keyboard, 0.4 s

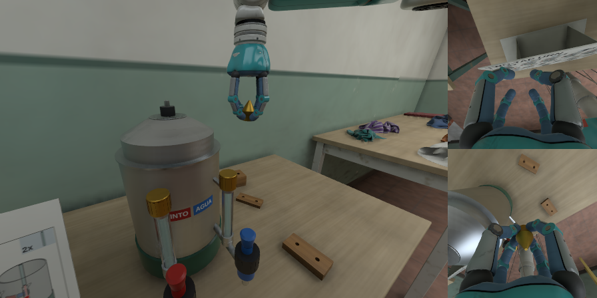R 49 57 362, 0 100 0, 64 0 -77, 16, tips 0 -13 122, 17 0 123, 0 17 123, -13 0 121. L -448 63 -32, 1 100 0, 38 0 93, 38, tips 0 26 123, 25 0 123, 0 -26 123, -25 0 123. Base. Camera 393, 0 35 93, 100 0 0

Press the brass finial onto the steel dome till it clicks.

R> a94 r49 s14 x14 index 0 1 0 ring -1 0 1
